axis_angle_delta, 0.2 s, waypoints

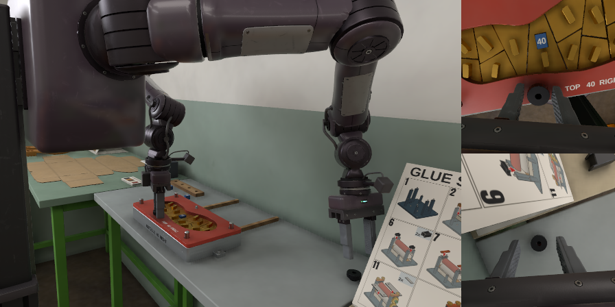R 508 -332 72, -7 -23 -97, -96 27 0, 50. L 271 135 62, 0 0 -100, -30 -95 0, 38. Base. Camera -119 -672 399, 61 77 -19, 79 -62 3

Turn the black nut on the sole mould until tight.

right position: 0.0 0.0 0.0; rotation: -0.97 -0.02 0.25 0.1
left position: 0.0 0.0 0.0; rotation: 0.00 0.00 1.00 28.3
base: 0.0 0.0 0.0
